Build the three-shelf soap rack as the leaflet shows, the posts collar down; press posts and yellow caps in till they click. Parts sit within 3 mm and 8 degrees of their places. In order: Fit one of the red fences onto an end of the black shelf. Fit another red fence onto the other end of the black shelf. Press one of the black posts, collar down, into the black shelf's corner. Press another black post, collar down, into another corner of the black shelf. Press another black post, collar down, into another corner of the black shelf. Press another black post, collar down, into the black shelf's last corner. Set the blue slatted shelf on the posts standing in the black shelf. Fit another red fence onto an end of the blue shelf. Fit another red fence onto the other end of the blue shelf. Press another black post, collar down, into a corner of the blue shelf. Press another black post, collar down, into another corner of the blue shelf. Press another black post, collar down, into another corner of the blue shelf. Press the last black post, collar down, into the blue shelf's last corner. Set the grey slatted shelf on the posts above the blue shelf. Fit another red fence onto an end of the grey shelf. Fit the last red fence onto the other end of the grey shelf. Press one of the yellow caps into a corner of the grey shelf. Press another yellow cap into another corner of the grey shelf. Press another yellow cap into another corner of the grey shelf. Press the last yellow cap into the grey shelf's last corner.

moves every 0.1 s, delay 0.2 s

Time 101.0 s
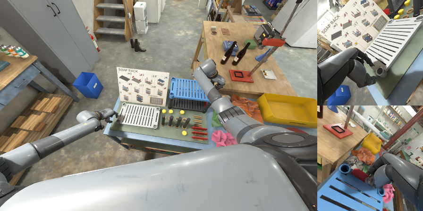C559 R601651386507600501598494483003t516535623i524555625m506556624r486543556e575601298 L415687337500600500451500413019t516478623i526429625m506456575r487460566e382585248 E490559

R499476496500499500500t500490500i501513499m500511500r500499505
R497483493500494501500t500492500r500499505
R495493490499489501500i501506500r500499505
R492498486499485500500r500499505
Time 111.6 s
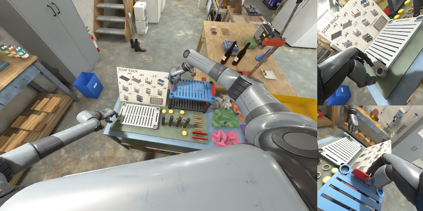C559 R527648396496600497401496515007t517534623i524557625m506558624r486543556e579576316 L415687337500600500451500413019t516478623i526429625m506456575r487460566e382585248 E490559

R496490492500508500500t500486500i501514500m500515500r500499505
R493495487500512499500t500493500m500509500r500499505
R489496482500515499500t500497500r500499504
R487496478500517500500
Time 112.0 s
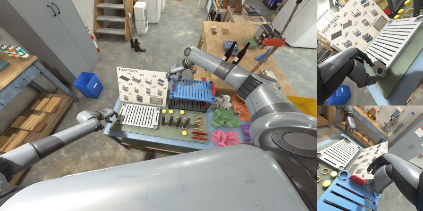C559 R525642393496600497403497524045t517516623i526577625m506577624r487541563e588573313 L415687337500600500451500413019t516478623i526429625m506456575r487460566e382585248 E490559

R488497476500518500500
R488499475500518500500
R488501475500518500500
R488503474500518500500
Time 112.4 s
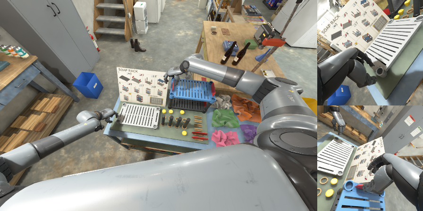C558 R520641384497600498412499548048t517514623i526579625m506579624r487540566e598571306 L415687337500600500451500413019t516478623i526429625m506456575r487460566e382585249 E490559

R489505473500518500500
R491507473500517500500
R491508472500517500500e503520484
R492511471500518499500e501523482
